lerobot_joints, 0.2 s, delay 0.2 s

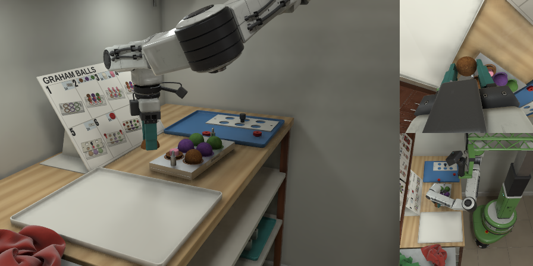R joints -87 75 108 116 -68 -81 -72, 640 154 104, 0 1 -100, 64 -77 0, 48. Torso joints 542. Base. Camera 128 958 448, 39 -86 -32, -91 -41 -1
{"j1.pos": -87.0, "j2.pos": 74.7, "j3.pos": 108.1, "j4.pos": 115.7, "j5.pos": -67.7, "j6.pos": -81.2, "j7.pos": -72.4, "grip.pos": 51, "t1.pos": 541.9, "forward.pos": 0.0, "left.pos": 0.0, "turn_left.pos": 0.0}

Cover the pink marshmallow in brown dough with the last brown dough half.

{"j1.pos": -79.1, "j2.pos": 68.6, "j3.pos": 110.7, "j4.pos": 121.3, "j5.pos": -60.9, "j6.pos": -84.9, "j7.pos": -86.9, "grip.pos": 47, "t1.pos": 541.9, "forward.pos": 0.1, "left.pos": 0.0, "turn_left.pos": 0.0}
